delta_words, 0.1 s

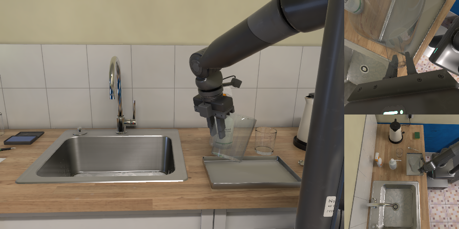R 139 276 784, 22 96 20, 68 0 -73, 22. Camera 434, 0 27 96, 100 -1 0

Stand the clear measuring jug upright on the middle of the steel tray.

R right 29 down 26 near 4 tipaway 7 cw 1 tipright 7 close 21
